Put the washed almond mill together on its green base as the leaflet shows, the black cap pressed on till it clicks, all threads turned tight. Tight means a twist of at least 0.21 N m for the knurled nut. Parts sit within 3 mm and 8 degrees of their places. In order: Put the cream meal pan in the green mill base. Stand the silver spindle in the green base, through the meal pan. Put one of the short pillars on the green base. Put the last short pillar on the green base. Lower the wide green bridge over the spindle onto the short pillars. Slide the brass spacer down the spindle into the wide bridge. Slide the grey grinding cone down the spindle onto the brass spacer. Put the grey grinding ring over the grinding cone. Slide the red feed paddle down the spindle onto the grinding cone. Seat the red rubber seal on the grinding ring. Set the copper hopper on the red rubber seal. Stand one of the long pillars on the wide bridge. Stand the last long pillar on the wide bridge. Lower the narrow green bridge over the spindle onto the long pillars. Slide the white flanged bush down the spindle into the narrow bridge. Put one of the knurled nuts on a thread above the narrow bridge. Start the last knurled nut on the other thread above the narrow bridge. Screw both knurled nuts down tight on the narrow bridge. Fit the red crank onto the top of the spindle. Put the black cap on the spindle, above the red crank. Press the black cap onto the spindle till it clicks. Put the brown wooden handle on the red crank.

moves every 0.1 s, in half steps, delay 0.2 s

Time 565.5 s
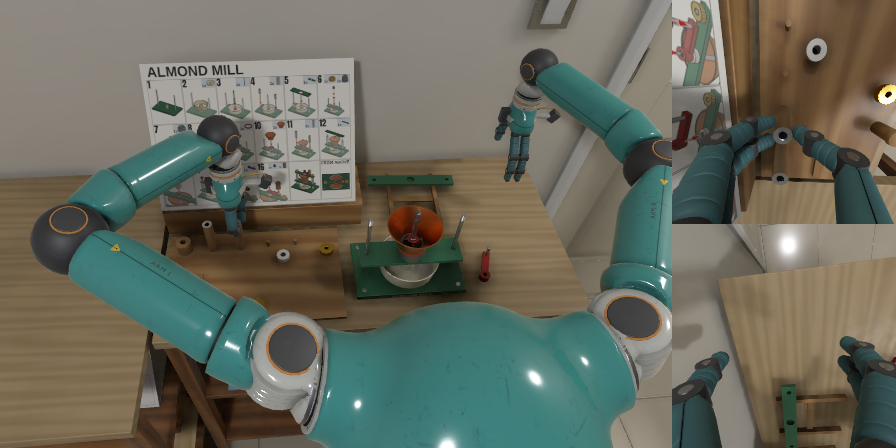C550 R605699468500600500502500400122t500429645i512569647m488569647e637644401 L453701414500600500509500400017t500517645i512484647m488483646e416632350

Lt500501500i500501500m500505500
Lt500493497i500505498m500504498
L500500500t500486493i500511495m500509496
Lt500482492i500513495m500511495
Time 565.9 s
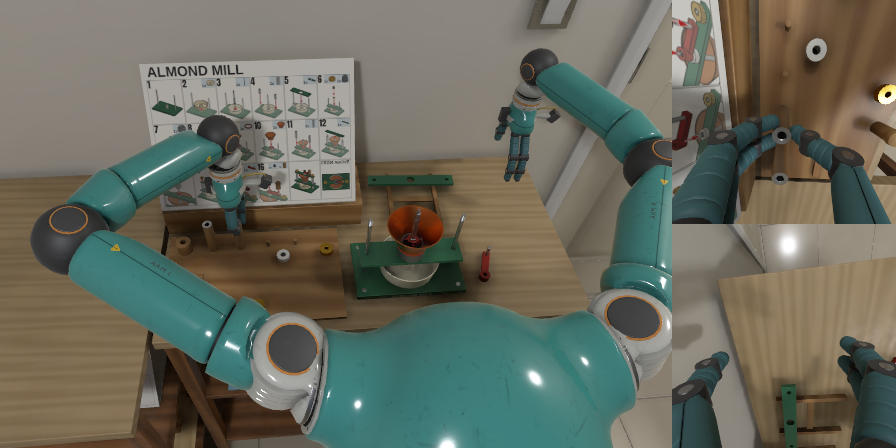C550 R605699468500600500502500400122t500429645i512569647m488569647e637644401 L453701414500600500509500400011t500515646i512487647m488486647e416632350

Lt500487494i500510496m500509496
L500492500
L500480500t500487494i500511495
L504462499500502500500m500510496
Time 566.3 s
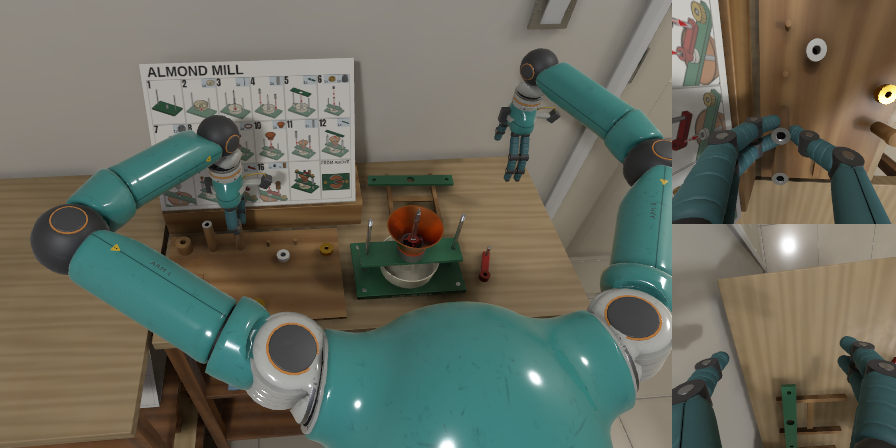C550 R605699468500600500502500400122t500429645i512569647m488569647e637644401 L453701414500600500509500400008t500513645i512488647m488487646e416632350

L513444499
L530430497500504500500t500486494
L553424495500506500500t500484493i500513495m500512495
L572424492500510500500t500482492i500514494m500513495
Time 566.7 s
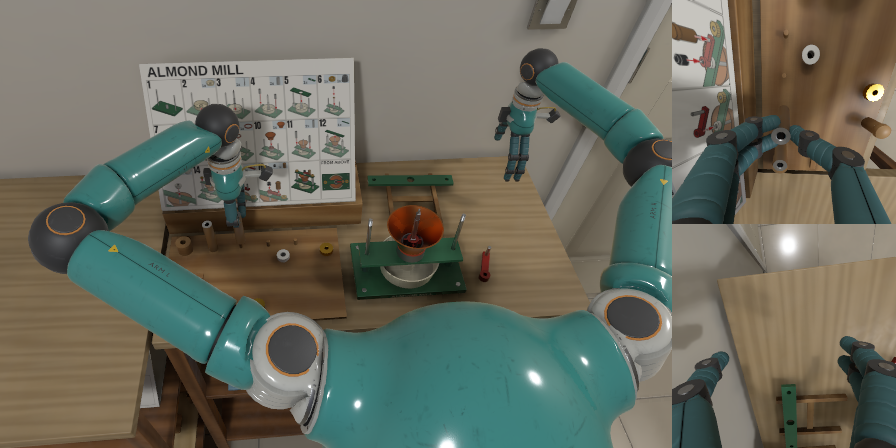C550 R605699468500600500502500400122t500429645i512569647m488569647e637644401 L454693414500600500508500400008t500513645i512488646m488487646e416630350

L582430491500512500500i500515494
L588436491500512500500e537468537
L591442491500512500500m500514494e543466540
L595444490500514500500e548466543
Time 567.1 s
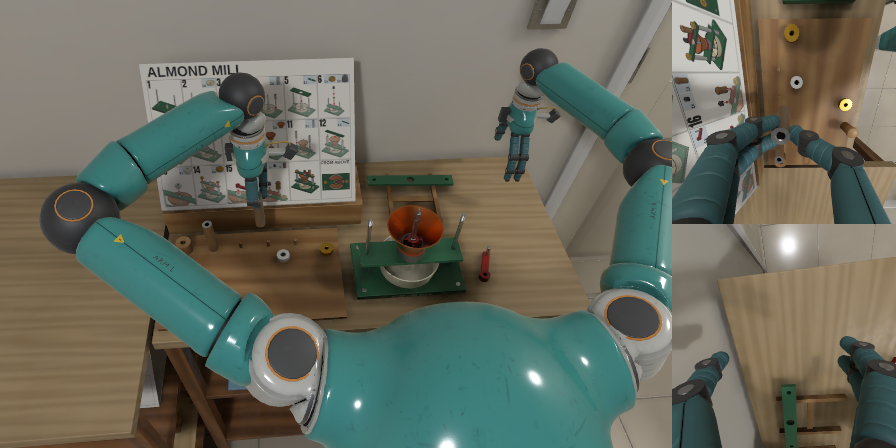C550 R605699468500600500502500400122t500429645i512569647m488569647e637644401 L469677412500600500501500400008t500512645i512488646m488487646e420626355

L595448490499514499500e551466543
L595454490499514499500e557468543
L599454492500516500500e562468543
L601458490500516500500e568468540
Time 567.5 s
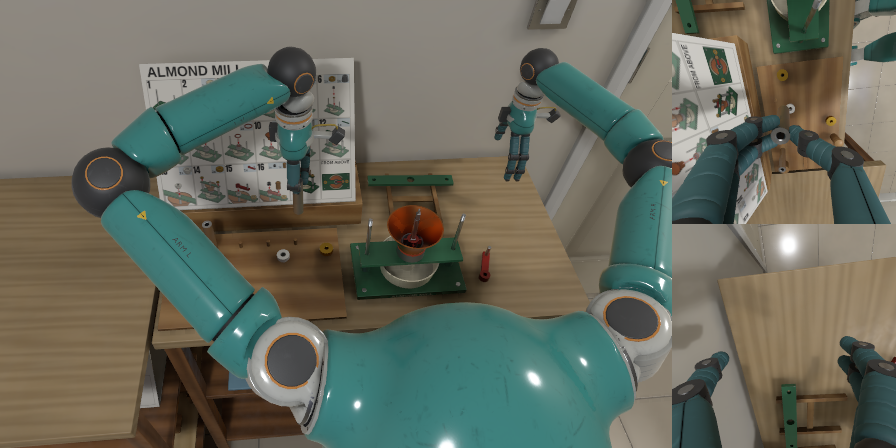C550 R605699468500600500502500400122t500429645i512569647m488569647e638644401 L489666410500600500491500400008t500512645i512488646m488487646e431618364

L601462490501516499500e572470536
L601464490500516497500e575472533
L602464489499516499500e581474531
L604468490500516500500e585474527
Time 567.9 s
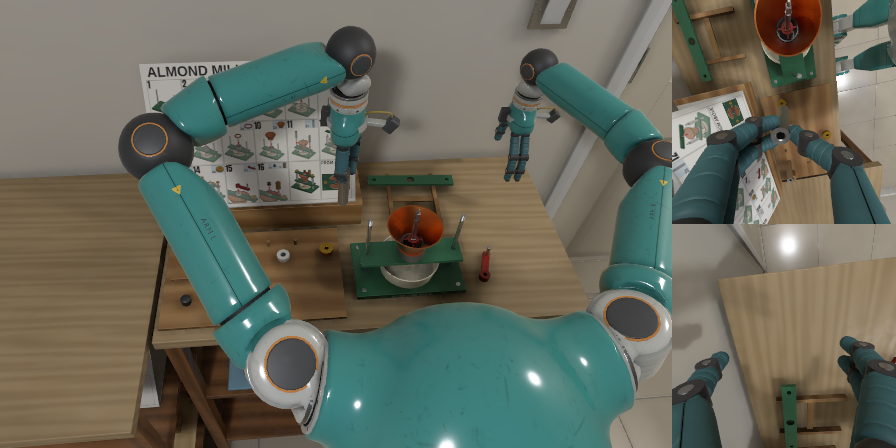C550 R605699468500600499502499400122t500429645i512569647m488569647e638644401 L510656408500600500480500402008t500512645i512488646m488487646e446611373

L605474489500514500500e590478523
L605476489501514499500e591482518
L605482489501512499500e593488514
L608490489500512500500e597492510
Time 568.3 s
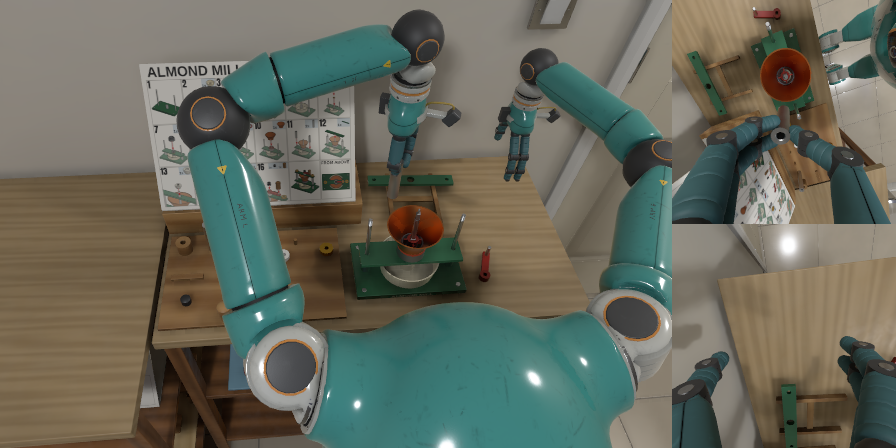C550 R605699468500600500502500400122t500429645i512569647m488569647e638644401 L533649406500600500468500405008t500512645i512488646m488487646e465605379

L606504491500510500500e597498507
L589520493500508497500e578506507
L561540495500506497500
L534546498
